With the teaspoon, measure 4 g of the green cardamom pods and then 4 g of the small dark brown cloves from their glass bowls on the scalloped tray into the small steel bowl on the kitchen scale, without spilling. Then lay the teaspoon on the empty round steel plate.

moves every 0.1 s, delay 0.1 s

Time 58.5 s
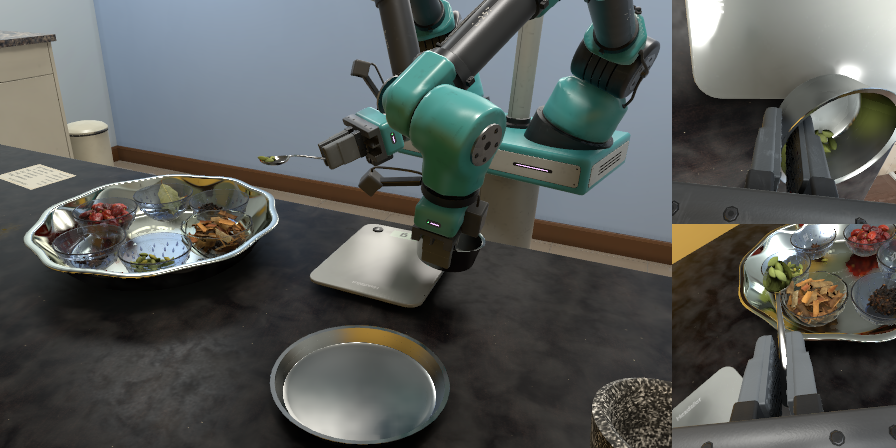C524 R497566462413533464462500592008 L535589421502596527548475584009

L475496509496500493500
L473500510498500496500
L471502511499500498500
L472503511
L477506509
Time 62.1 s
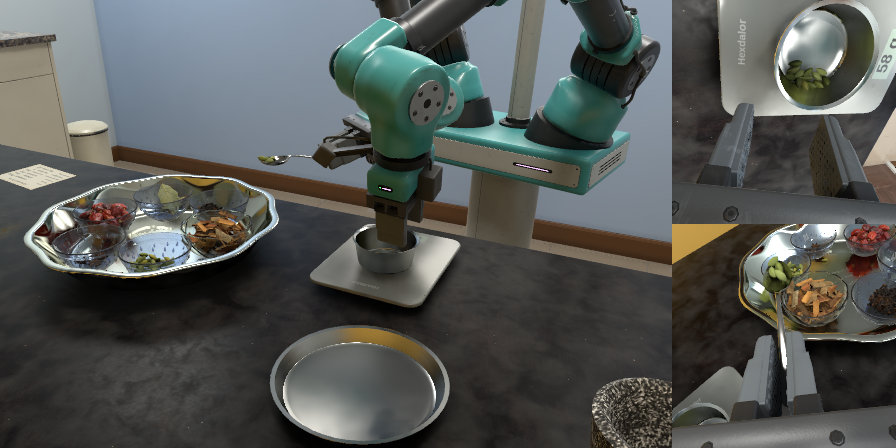C524 R497566462413533464462500592008 L525578421505597524548477584050

R505501499 L543476481498502507511
R511502497 L544474481498502508500
R516503495 L543475482498501508511
R524504493 L543475482498501507500
R530505491500500499500 L543475482498502507510
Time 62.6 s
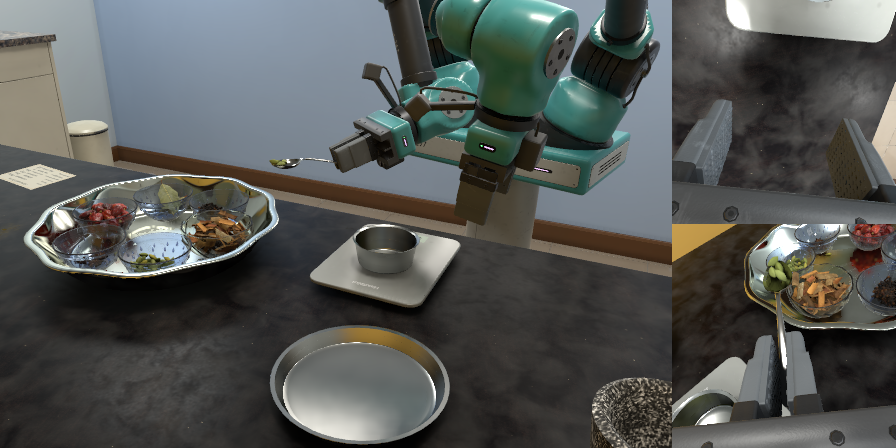C524 R502567460413533464462500592008 L548564411491598520553487584074

R534506490 L543475482498502507500
R536507490 L543475482498501507510
R536507490501500499500 L541477483498501507500
R535507490 L536480485499501506500
R535507490500500499500 L526485489499501504500
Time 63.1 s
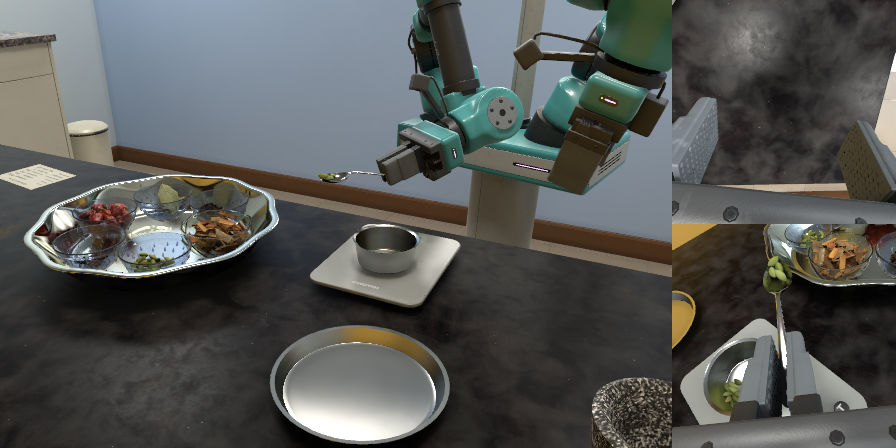C524 R521570455413534464462500592008 L571551402479596517557498582093

R534508490500500499500 L515491493499501502500
R531507491501500498500
R528508491 L501499499
R523508493501500498500
R519508494501499497500 L500500500
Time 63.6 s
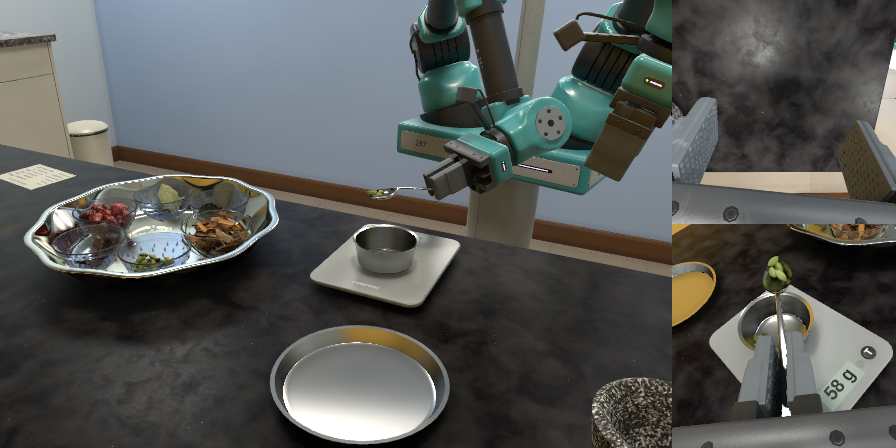C524 R538575450414537464462500592008 L577548399476596517558500582093

R513506495
R509505497501500498500
R506504498
hold
R501500499
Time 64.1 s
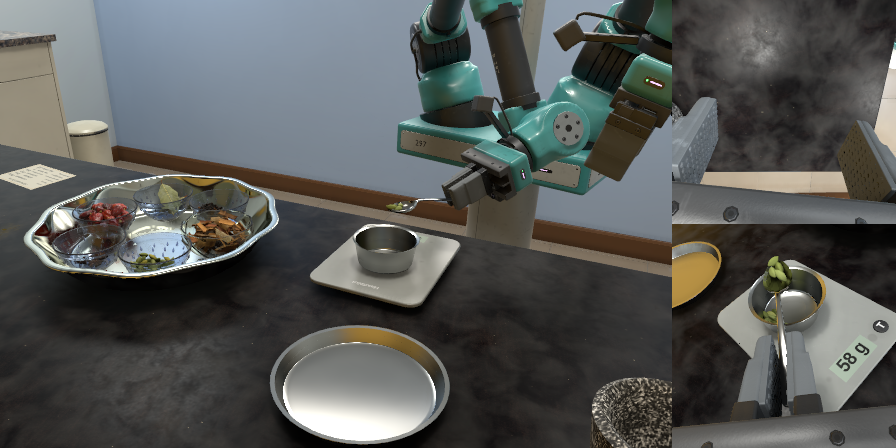C524 R543577448416541465461500592008 L577548399477596517557500582093

hold
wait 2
R500500500501500498500
R500501500502500495500
R499501499505500489500
R497501499507500484500
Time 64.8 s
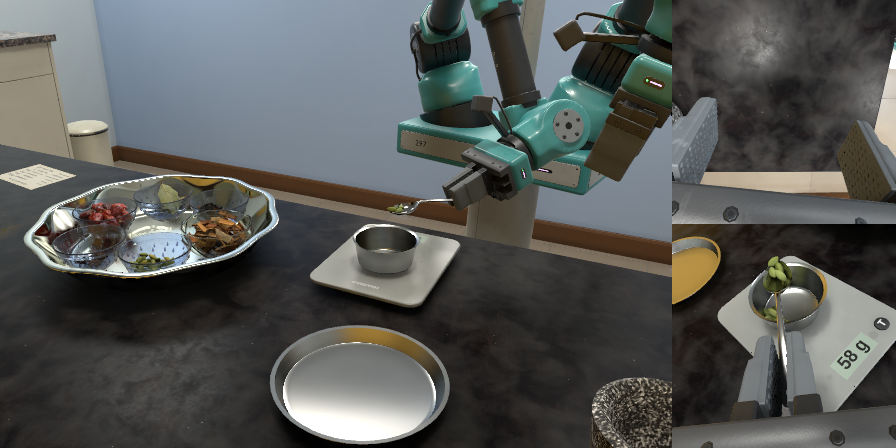C524 R544577448417544465461500592008 L577548399477596517557500582093

R495497498509500480500
R493495498510500477500
R491492496510501476500
R489490495511500476500
R488489495511500477500
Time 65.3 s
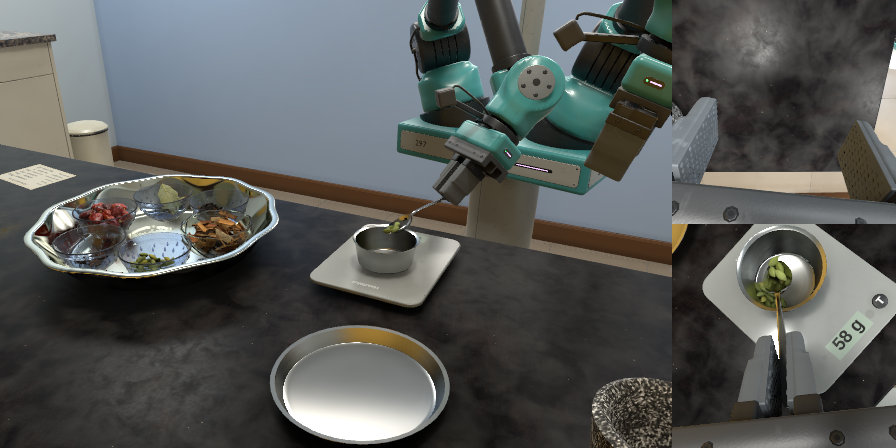C524 R541576447437573474461499592008 L577548399476596517557500582093

R486488495510500477500
R486490494510500478500
R485490494510500478500
R485491494510500478500
R483492493510500477500
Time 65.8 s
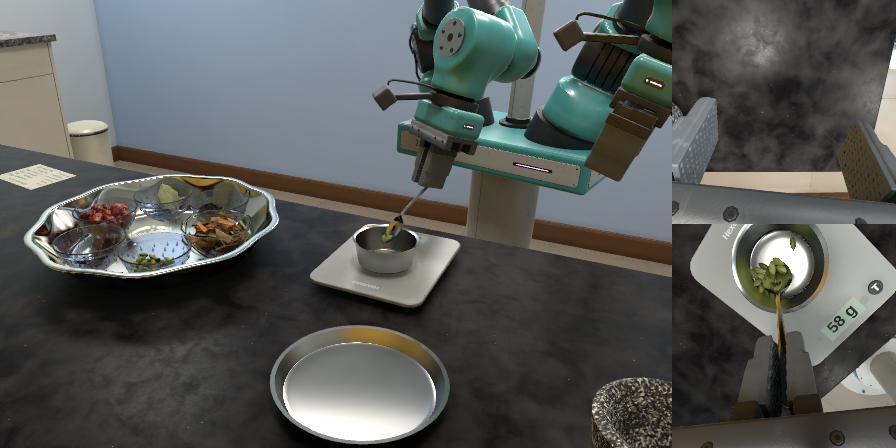C524 R533570443479597492461499592008 L577548399476596517557500582093

R484494493510500478500
R486496494509500480500
R489498496506500486500
R493499497503500492500
R499498499501500499500
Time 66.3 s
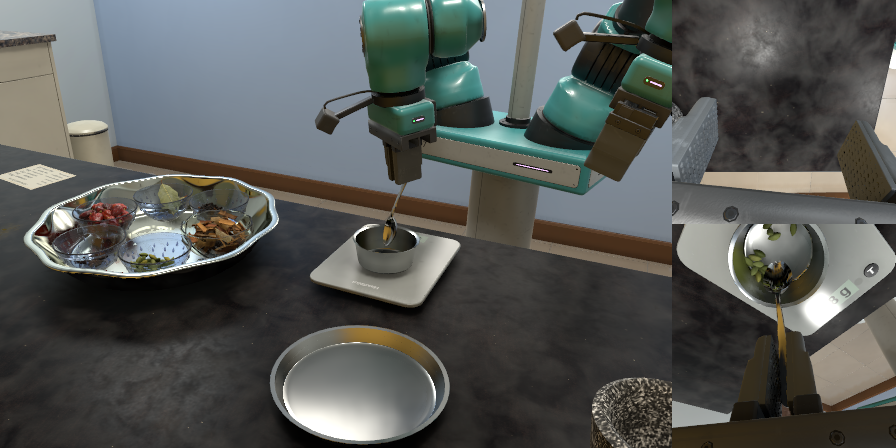C524 R525567440515599508461499592008 L577548399477596517557500582093

R504497502498500505500
R511492505494500514500
R516489508491500522500
R517488509489500526500
R512491508488501525500
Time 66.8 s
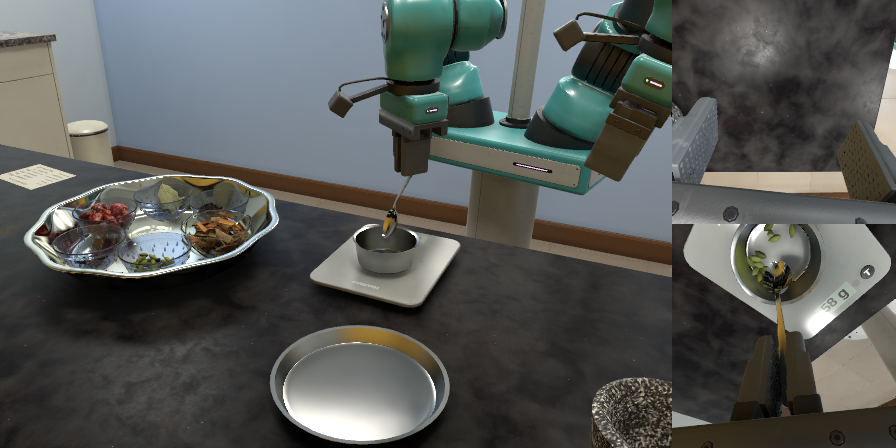C524 R529564442499600501461498592008 L577548399477596517557500582093

R494494504489503518500
R474497501490505510500
R455500498491508503500
R445500495491509499500
R439500495492509497500
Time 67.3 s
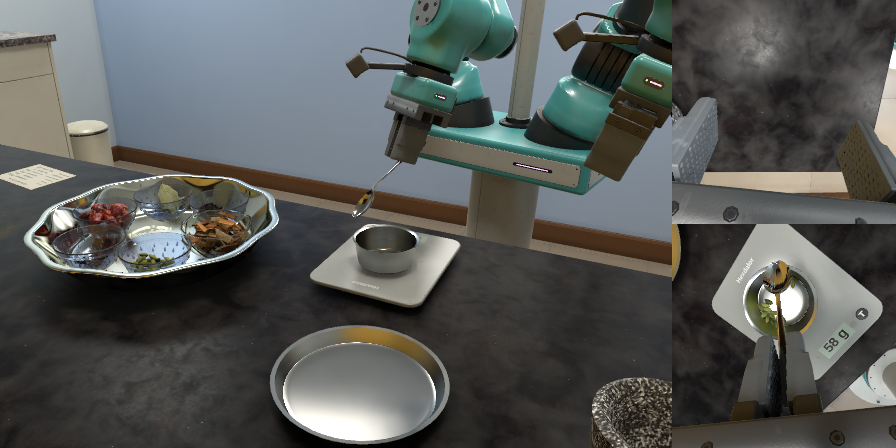C524 R521561443470594484468506595008 L577548399476596517558500582093

R437500495492509496500
R438500495492509496500
R440501495492509497500
R439501495492510497500
R441502495491510496500
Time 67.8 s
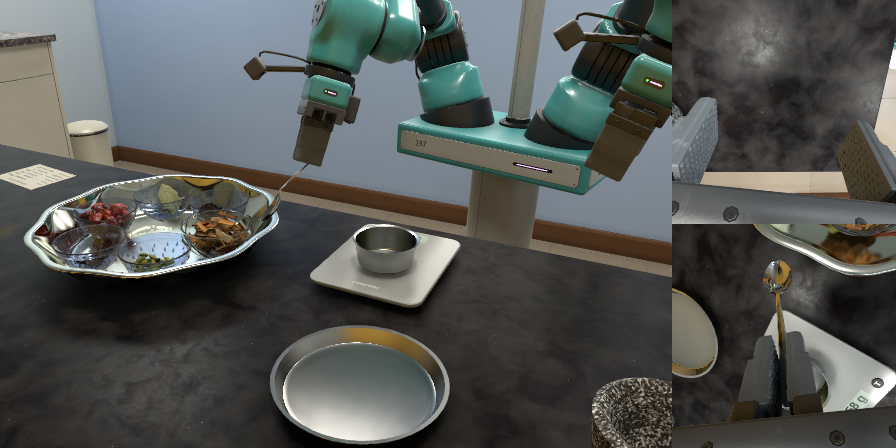C524 R488561441473593475486522597008 L577548399476596517557500582093

R447506496489513495500
R455511497487516494500
R464514497485517493500
R472515498485517493500
R482512499488513495500
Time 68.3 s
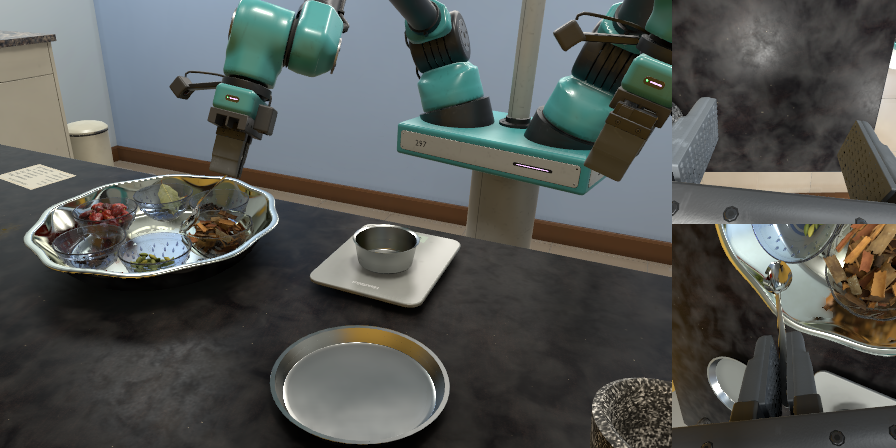C524 R461565439475589462514542590008 L577548399476596517557500582093

R490507499493508497500
R496503500
R498502500499501500500
hold
hold
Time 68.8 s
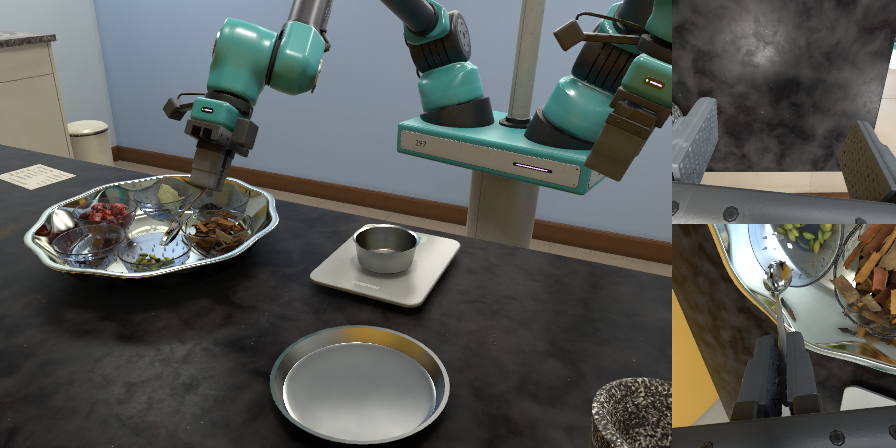C524 R455569438474585455528551581008 L577548399477596517557500582093

R500503501500500499500
R500509501499499499500
R499517502499498499500
R498522503499498498500
R498523503499499499500
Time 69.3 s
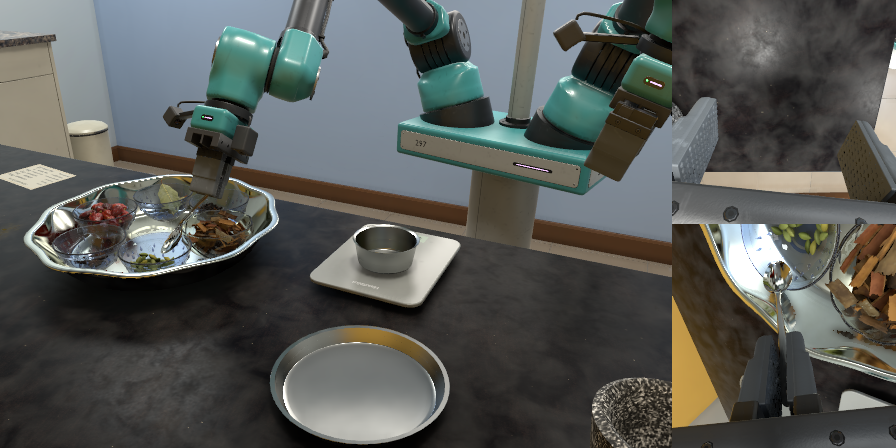C524 R455573439475585454528552581008 L577548399477596517557500582093

R498520503499499501500
R497515503502495503500
R495511504505492505500
R494507504507489507500
R494505505508488508500
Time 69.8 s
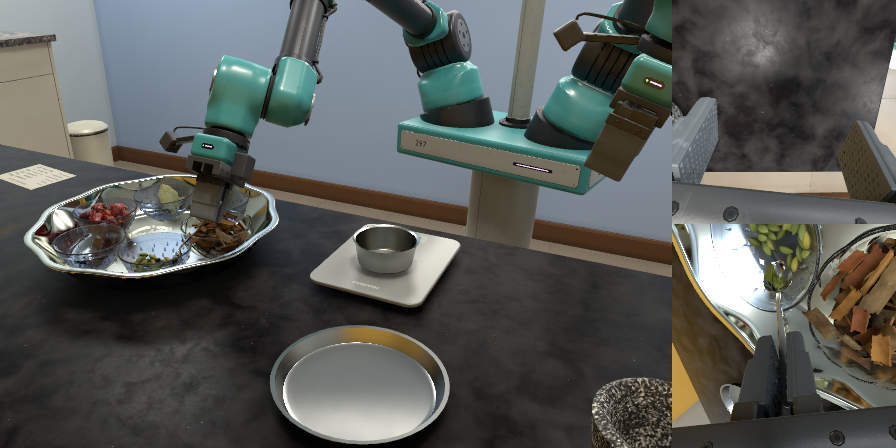C524 R454582440476585453522552583008 L577548399477596517557500582093

R493505506507490507500
R492505507506492506500
R494505507510489507500
R496503505514484509500
R497503504517482510500
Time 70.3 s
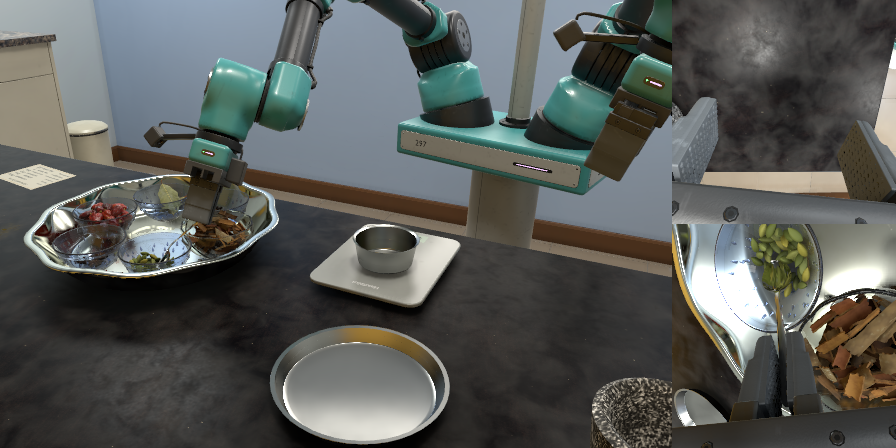C524 R449584443472587460495540592008 L577548399477596517557500582093

R498503504518481511500
R498502504517481512500
R497502505514484513500
R496500506509489512500
R495499506503494511500
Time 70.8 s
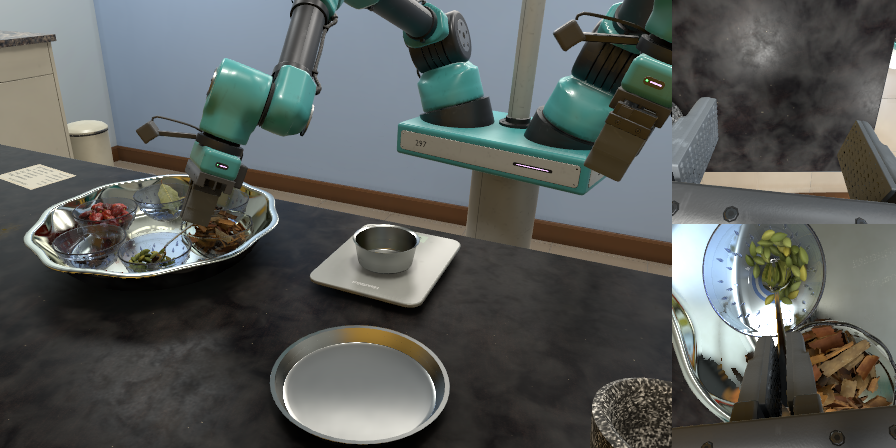C524 R448585445465590475461510591008 L577548399477596517557500582093

R495498507498498511500
R497499506495499511500
R500498505493500511500
R504498503493500512500
R507497500493499512500
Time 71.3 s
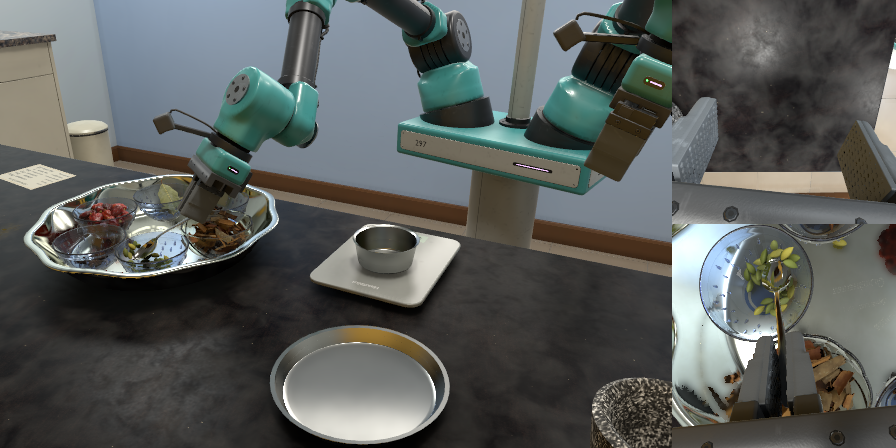C524 R446585449446580472453499588008 L577548399477596517557500582093

R508494497493499511500
R510491496493500511500
R510490495494500511500
R509488495494499511500
R509486496494500511500
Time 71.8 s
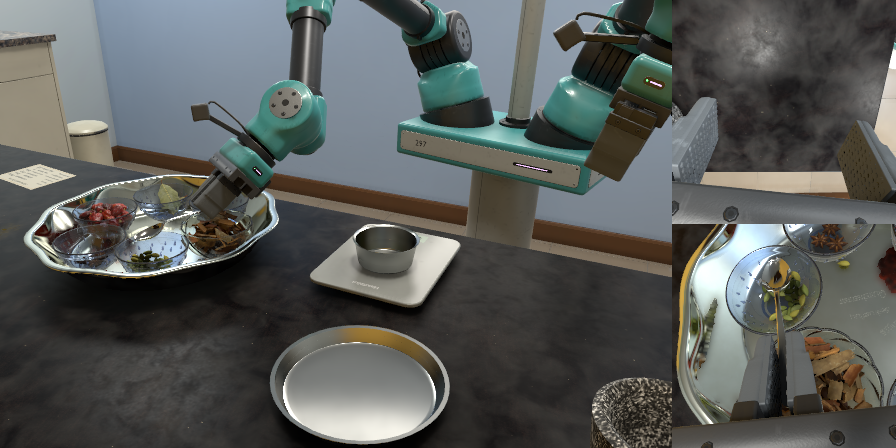C524 R450582448432564464453500588008 L577548399477596517557500582093

R514486498495501510500
R522486498496501508500
R533487499497501505500
R541489499
R546492500500502501500
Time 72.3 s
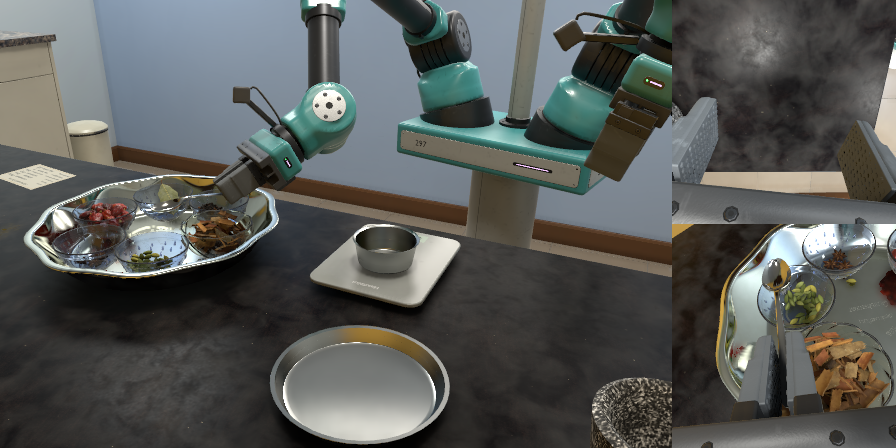C524 R461574447422547459454500589008 L577548399477596517557500582093

R547495500500503501500
R549498500
R548500500500502500500
R548501500500503500500
R548501500
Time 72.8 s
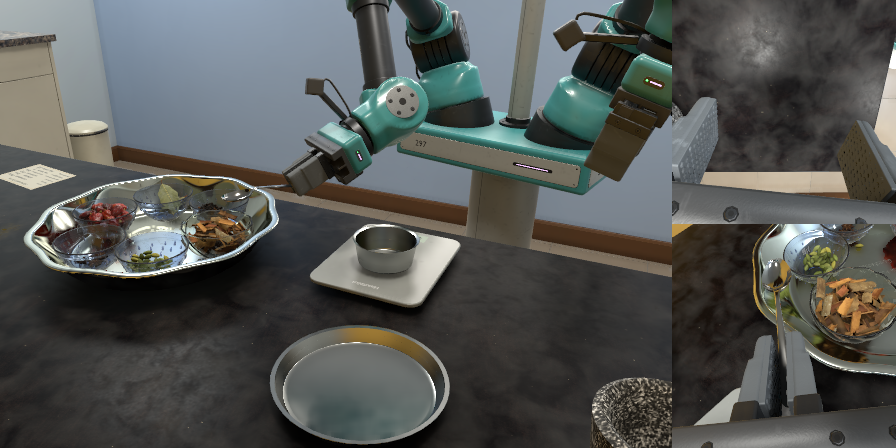C524 R487571447420546461457500590008 L577548399477596517558500582093

R548501500500502500500
R549501500 L500500500500500501500
R548503501500502500500
R546506501
R547508501
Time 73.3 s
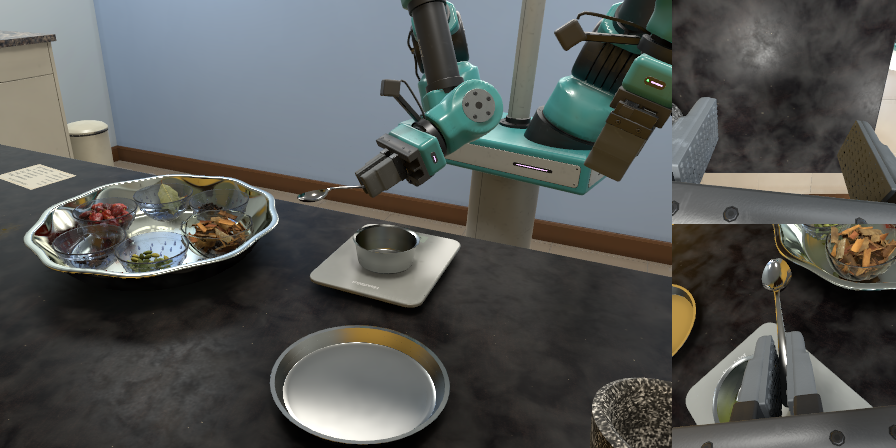C524 R513572447418546464460500592008 L577548399476596517557500582093

R547508502
R546509502500500501500
R542508501
R531506501
R519503501
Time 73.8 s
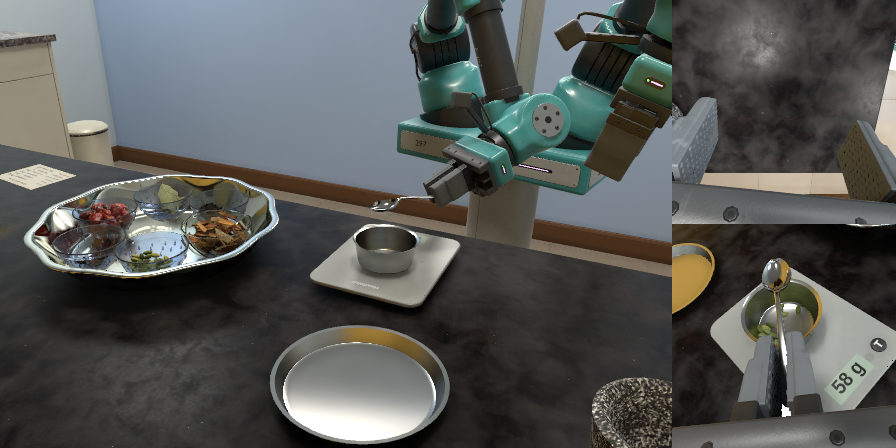C524 R536576448418545465460499592008 L577548399476596517557500582093

R508501500
hold
hold
hold
R495498499499500498500
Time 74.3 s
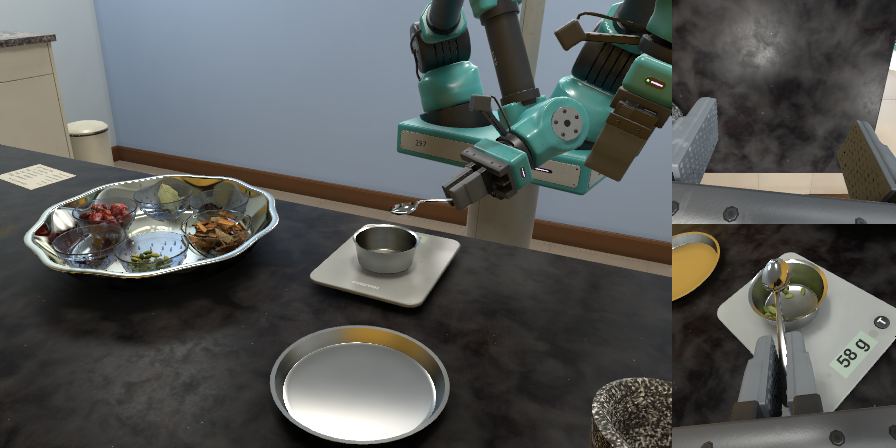C524 R543577448418545465460499592008 L577548399476596517557500582093

R489494498499501495500
R476487497498502489500
R463480496498503484500
R453476495497504480500
R449476493496505478500
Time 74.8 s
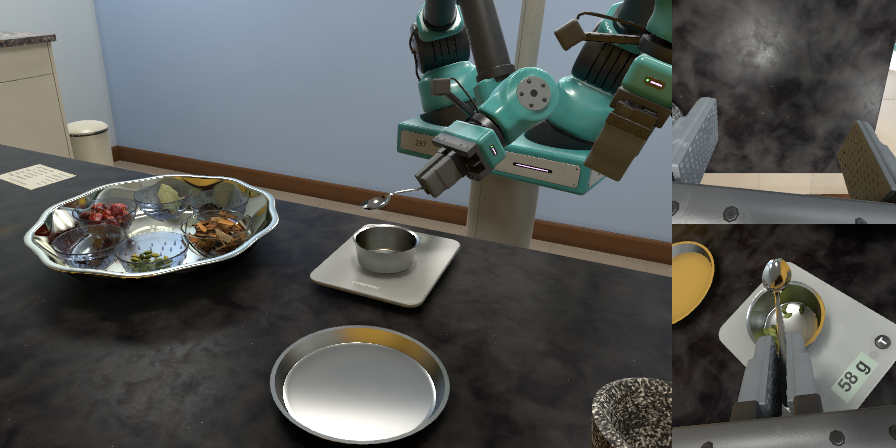C524 R533572447424556466464508593008 L577548399476596517558500582093

R446481492494506478500
R444486492492508479500
R442492492490511481500
R440495491489513481500
R440497491489513481500
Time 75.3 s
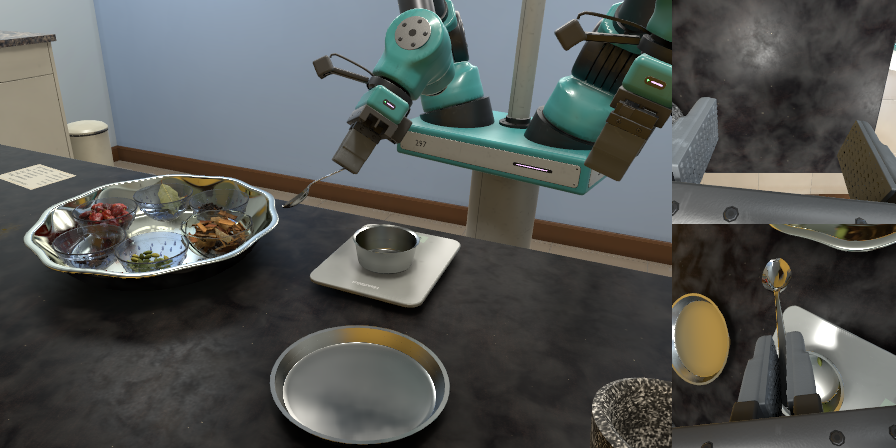C524 R501563442449579466488533594008 L577548399476596517557500582093

R440497492489513482500
R443499494489513483500
R445502495489513484500
R453507495490512488500
R460512496491512490500
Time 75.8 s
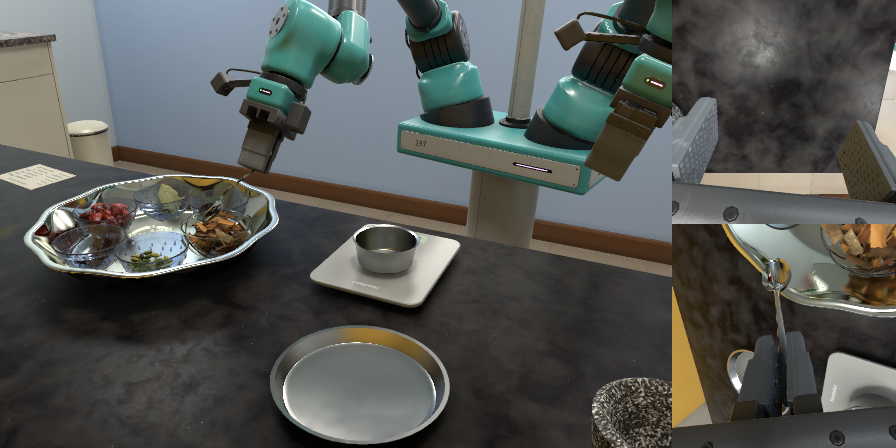C524 R470563438467585459524550583008 L577548399476596517557500582093

R466513497492511492500
R472512497494510494500
R481508498496507496500
R489505499497504498500
hold
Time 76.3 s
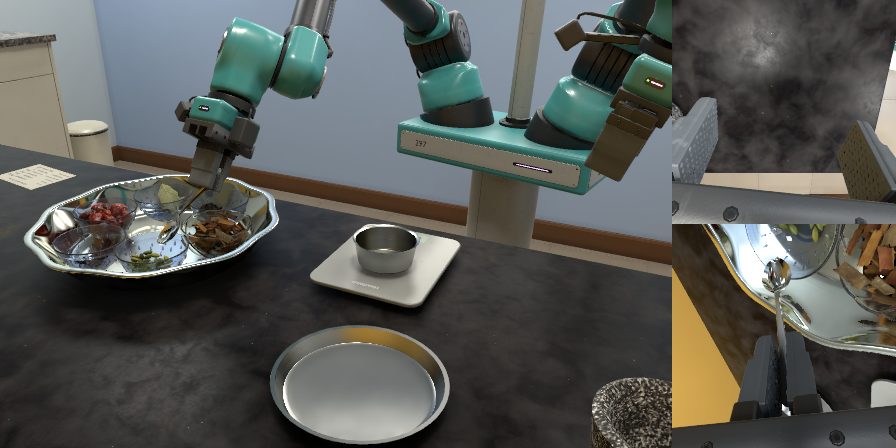C524 R455569437470584454544555571008 L577548399476596517557500582093

R499501499
hold
R500500500
hold
R500503500
R500508500500500499500
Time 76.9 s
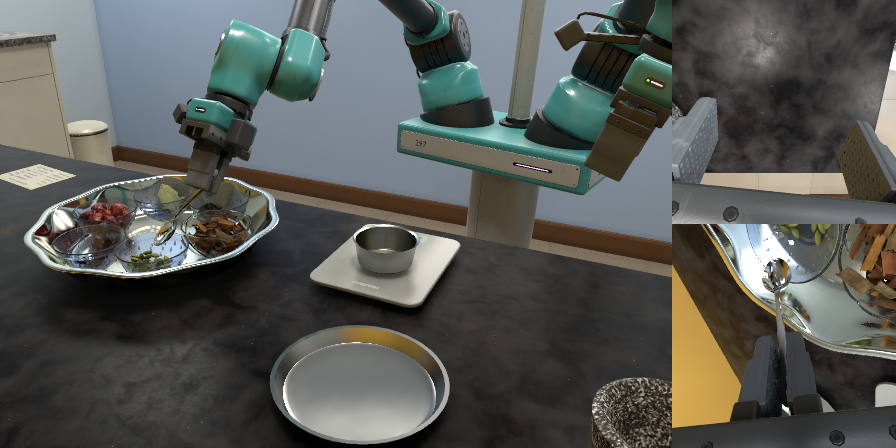C524 R454569437469583454545556570008 L577548399476596517557500582093

R499516500499499499500
R499522501499499499500
R500522501
R500518501499499501500
R498515503
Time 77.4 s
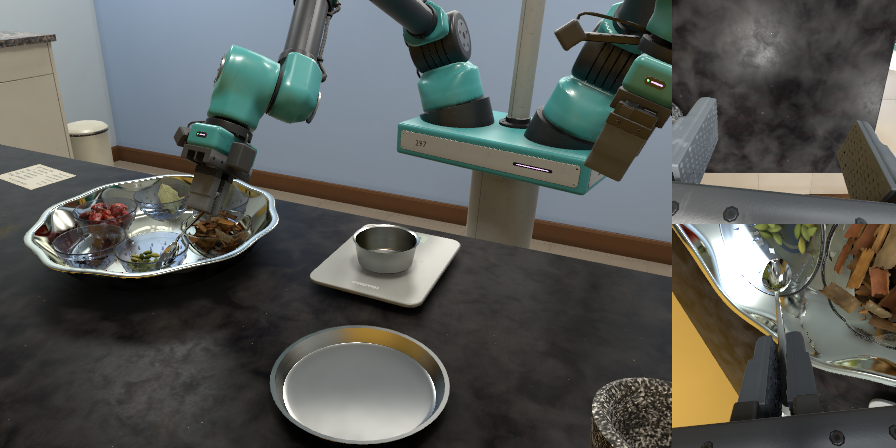C524 R454579437471583452545556570008 L577548399476596517557500582093

R496512504501498502500
R496508504505494503500
R496505504509489505500
R497504505511486506500
R497505505512487507500
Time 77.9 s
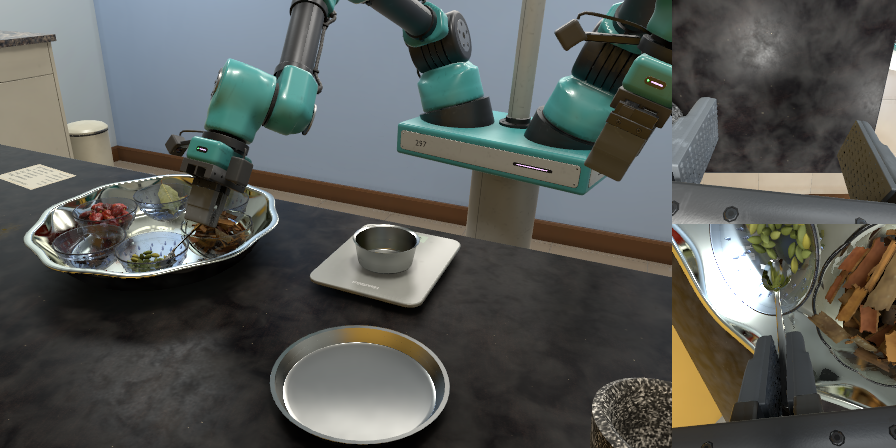C524 R452583439471584455534553577008 L577548399476596517557500582093

R495505507509490507500
R494505508506492506500
R494504508509490505500
R495503507514486505500
R496503506517484507500
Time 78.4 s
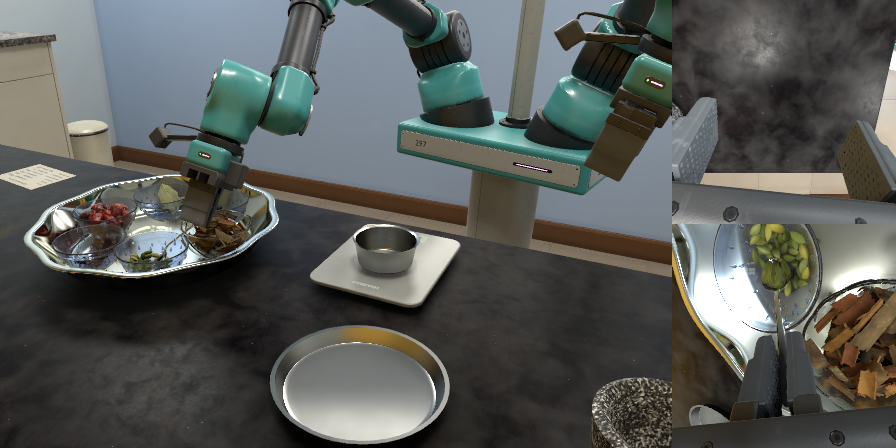C524 R449585442468588464507540591008 L577548399476596517557500582093

R498503505518482509500
R499502505519481510500
R499502506518483510500
R498501506513487510500
R496499507508491510500
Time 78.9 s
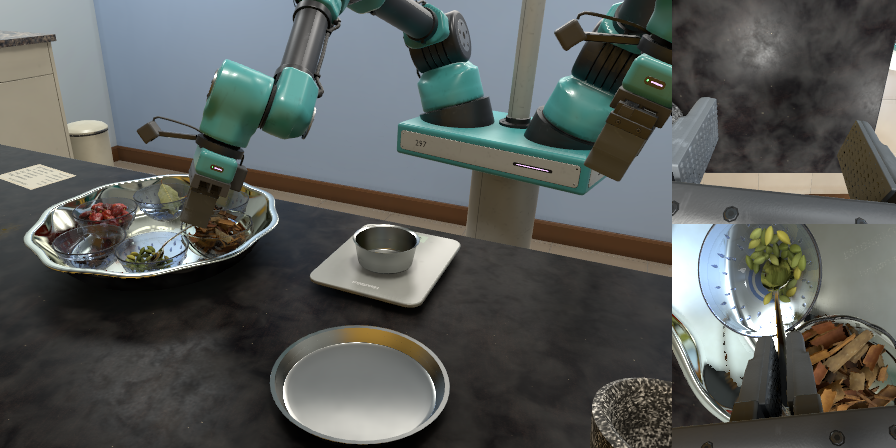C524 R448586445461590482472507596008 L577548399476596517557500582093

R496498507502495511500
R497498506498498511500
R499499506496500511500
R500498505496500511500
R503498502496500512500
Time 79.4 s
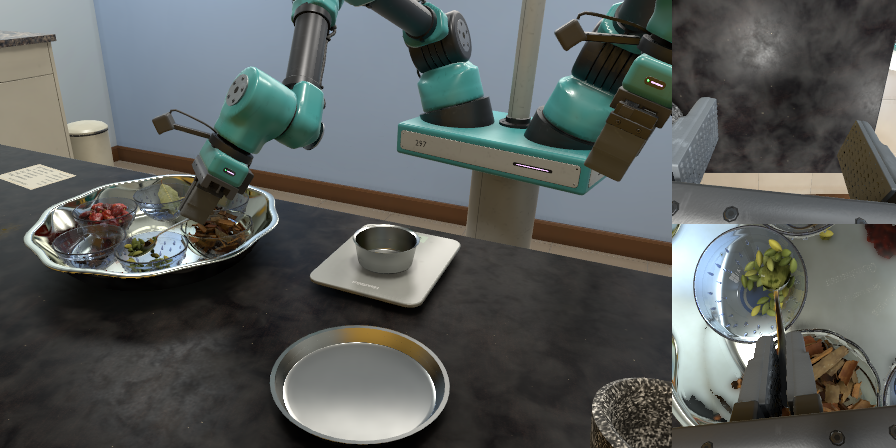C524 R446585449447582481465499594008 L577548399476596517557500582093

R505496499495500511500
R508494496495500511500
R509492494496500510500
R510491492496500510500
R509490493496500511500
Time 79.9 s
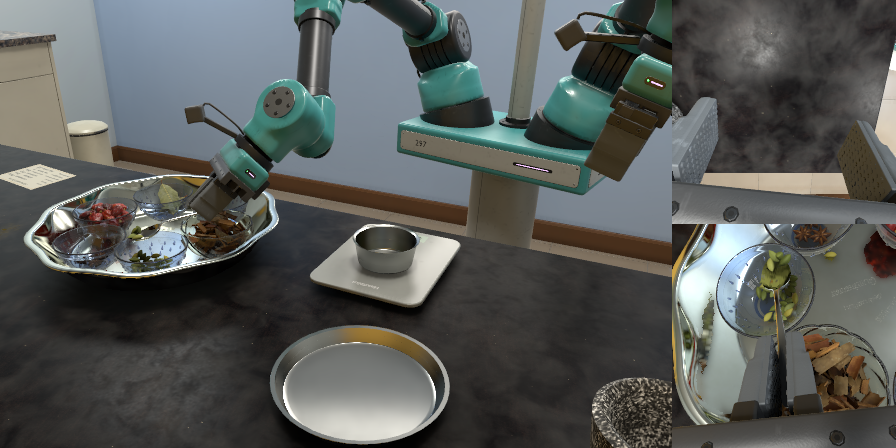C524 R450582447430566474466500594008 L577548399476596517557500582093

R508488495496499511500
R506487496496499511500
R504490497497500508500
R503494497498500505500
hold
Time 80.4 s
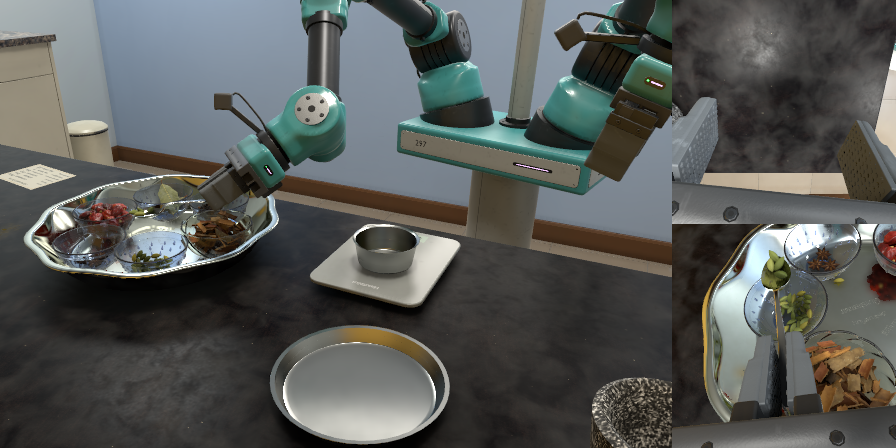C524 R454576445419551470465500594008 L577548399476596517557500582093

hold
hold
hold
hold
hold
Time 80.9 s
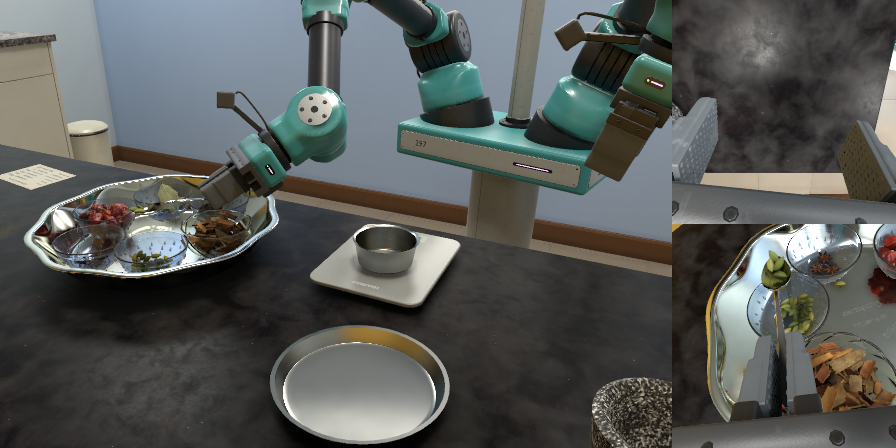C524 R454576445419550470465500594008 L577548399476596517557500582093

R502499500
R506497501
R515494501
R523493501
R532492500500499501500
R538492501
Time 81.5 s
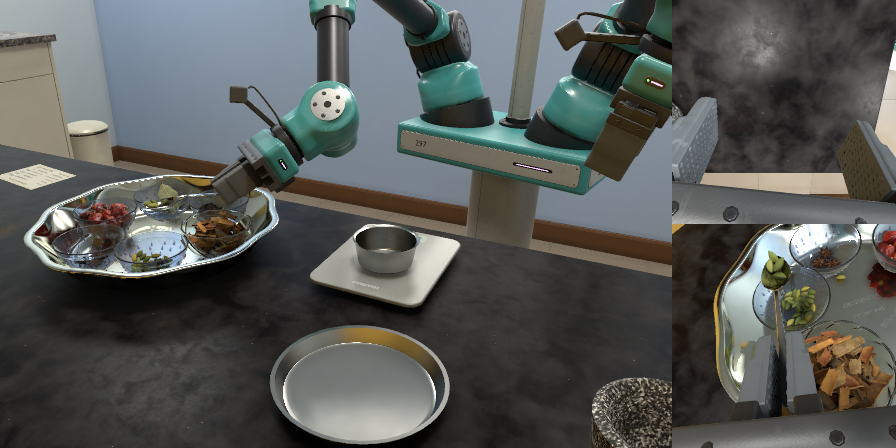C524 R458574445419550470465500594008 L577548399476596517557500582093

R542494502
R542497502500499500500
R544499501
R544500502500499500500
R544501502
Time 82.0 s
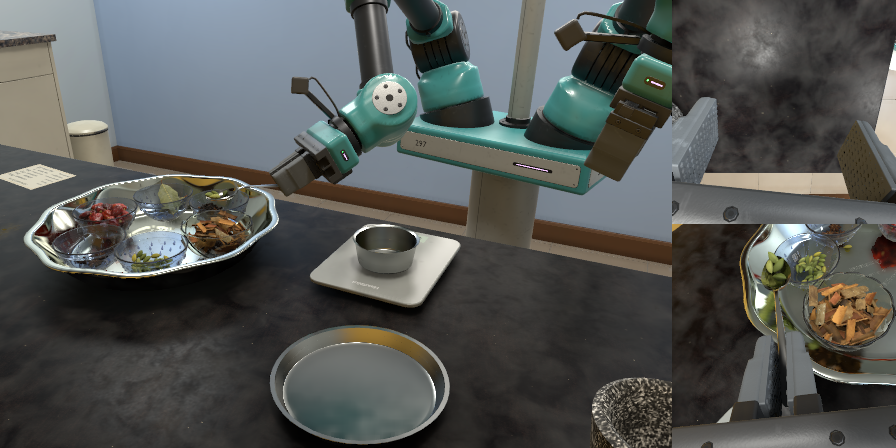C524 R482571446419549468463500593008 L577548399476596517558500582093

R544501502500499500500
R544502501
R544502502500499500500
R545503501
R544505502
